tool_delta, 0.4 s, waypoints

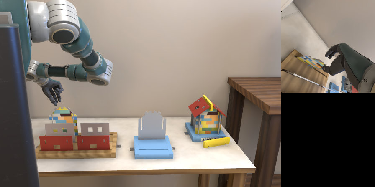R -421 453 1202, 37 93 1, -4 1 100, 32, tips 15 23 124, 24 70 126, 7 71 126, -10 41 66, -21 39 60. Base. Camera 673, 0 32 95, 100 -1 0

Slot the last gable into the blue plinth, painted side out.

R500501502500500500492t500505500i500494500m500494500r500500500l501500499 B500500500
